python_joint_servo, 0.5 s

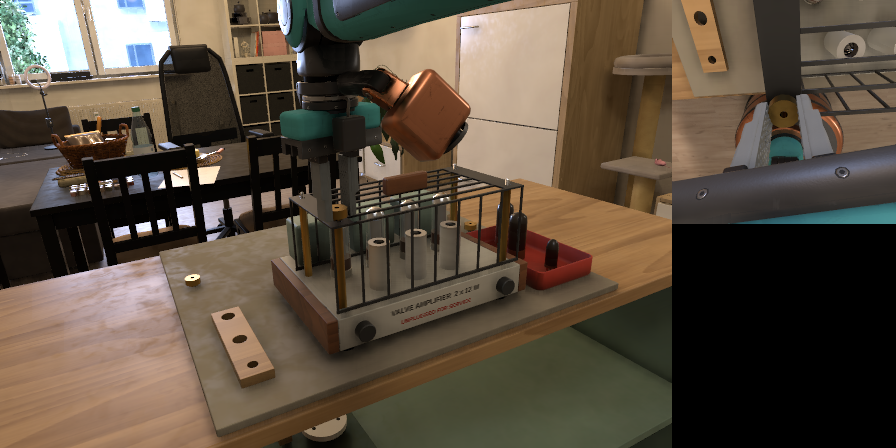R joints 25 -8 102 0 85 167, 530 -223 215, 0 0 -100, -22 -98 0, 24. Camera 146 176 399, 65 -67 -35, -73 -68 -6
arm.servo_j([0.442, -0.132, 1.776, -0.003, 1.492, 2.922])
arm.gripper.move(0.024)

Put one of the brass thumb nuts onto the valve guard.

arm.servo_j([0.441, -0.132, 1.776, 0.000, 1.493, 2.418])
arm.gripper.move(0.039)
